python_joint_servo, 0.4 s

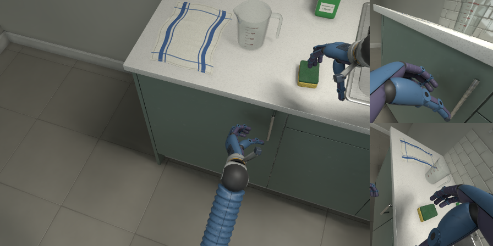R joints 134 31 -75 92 -102 98 -122, 795 -85 572, 0 0 -100, 100 0 0, 116, tips 15 -27 139, 23 111 142, 6 111 142, -11 111 137. L joints 66 31 -30 110 44 -62 82, 868 79 260, 23 -84 -50, -97 -26 0, 52, tips 15 -8 144, 23 -75 142, 6 -75 142, -10 -76 137. Torso joints 92. Camera 307 515 1449, 51 -17 -84, -41 -91 -6
right.servo_j([2.344, 0.545, -1.304, 1.607, -1.772, 1.717, -2.123])
right.gripper.move(0.116)
right.move_thumb(0.015, -0.027, 0.139)
right.move_index(0.023, 0.111, 0.142)
right.move_middle(0.006, 0.111, 0.142)
right.move_ring(-0.011, 0.111, 0.137)
left.servo_j([1.149, 0.541, -0.517, 1.919, 0.772, -1.082, 1.433])
left.gripper.move(0.052)
left.move_thumb(0.015, -0.008, 0.144)
left.move_index(0.023, -0.075, 0.142)
left.move_middle(0.006, -0.075, 0.142)
left.move_ring(-0.010, -0.076, 0.137)
torso.move(0.092)

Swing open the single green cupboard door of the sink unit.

right.servo_j([2.343, 0.545, -1.304, 1.608, -1.772, 1.716, -2.122])
left.servo_j([1.147, 0.531, -0.523, 1.920, 0.757, -1.085, 1.440])
left.move_thumb(0.014, -0.007, 0.144)
left.move_ring(-0.010, -0.075, 0.137)
